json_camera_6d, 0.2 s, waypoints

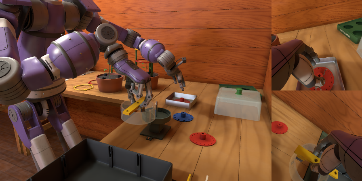R 8 37 653, 0 95 30, 89 13 -43, 17, tips 15 31 124, 24 62 125, 6 63 125, -10 43 56. L 263 -20 1160, 39 89 23, -22 33 -92, 41, tips 15 -19 124, 23 -75 125, 6 -75 125, -10 -40 66. Base. Camera 434, -1 -95 -30
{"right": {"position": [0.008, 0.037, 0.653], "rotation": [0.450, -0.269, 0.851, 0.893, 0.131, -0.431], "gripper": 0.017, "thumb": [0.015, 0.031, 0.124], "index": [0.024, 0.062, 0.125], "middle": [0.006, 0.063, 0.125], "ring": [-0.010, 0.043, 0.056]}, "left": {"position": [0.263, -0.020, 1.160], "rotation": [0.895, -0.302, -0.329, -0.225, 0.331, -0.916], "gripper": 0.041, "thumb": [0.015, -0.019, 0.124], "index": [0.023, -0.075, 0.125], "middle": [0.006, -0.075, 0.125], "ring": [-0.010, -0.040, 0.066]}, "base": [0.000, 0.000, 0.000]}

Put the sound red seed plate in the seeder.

{"right": {"position": [0.008, 0.036, 0.653], "rotation": [0.450, -0.269, 0.851, 0.893, 0.129, -0.431], "gripper": 0.002, "thumb": [0.017, 0.050, 0.117], "index": [0.022, 0.052, 0.121], "middle": [0.006, 0.054, 0.121], "ring": [-0.010, 0.043, 0.056]}, "left": {"position": [0.264, -0.021, 1.126], "rotation": [0.852, -0.267, -0.449, -0.367, 0.305, -0.879], "gripper": 0.042, "thumb": [0.015, -0.019, 0.124], "index": [0.023, -0.076, 0.125], "middle": [0.006, -0.075, 0.125], "ring": [-0.010, -0.040, 0.065]}, "base": [0.000, 0.000, 0.000]}
